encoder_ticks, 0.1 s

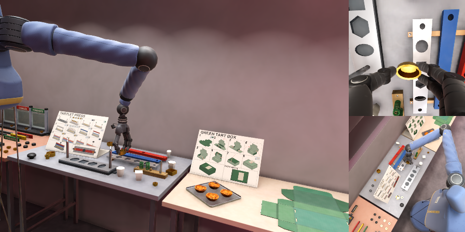R joints 78 71 -111 107 -61 -14 139, 573 -532 903, 0 -1 -100, 97 -26 0, 50, tips 0 -36 176, 15 35 178, -15 38 178. Torso joints 929. Base. Camera -900 -1172 1419, 96 20 -17, 22 -97 7
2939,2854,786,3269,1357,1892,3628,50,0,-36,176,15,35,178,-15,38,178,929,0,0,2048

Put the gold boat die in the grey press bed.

2932,2870,775,3340,1359,1858,3644,35,0,-22,173,15,25,176,-15,27,176,929,0,0,2048
